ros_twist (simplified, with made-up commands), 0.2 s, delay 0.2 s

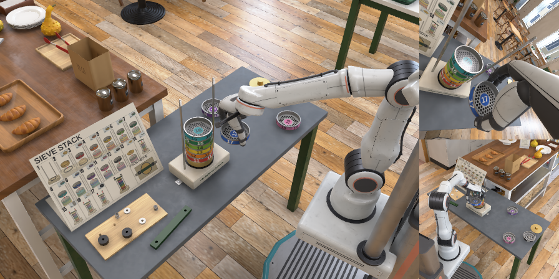R 515 46 236, -9 -15 -98, 84 -55 1, 99, tips 22 7 177, 34 127 178, 9 127 178, -14 60 80, -31 60 72. Base. Camera 7 1006 1303, 38 -59 -72, -84 -54 0

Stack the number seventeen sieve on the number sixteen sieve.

twist: {linear: {x: 0.134, y: 0.105, z: 0.060}, angular: {x: 0.00, y: 0.02, z: 0.45}}
gripper: {position: 0.084}
thumb: {thumb_x: 0.000, thumb_y: 0.000, thumb_z: 0.000}
index: {index_x: 0.000, index_y: 0.000, index_z: 0.000}
middle: {middle_x: 0.000, middle_y: 0.000, middle_z: 0.000}
ring: {ring_x: 0.000, ring_y: 0.000, ring_z: 0.000}
little: {little_x: 0.000, little_y: 0.000, little_z: 0.000}
cmd_vel: {linear: {x: 0.000, y: 0.000}, angular: {z: 0.00}}
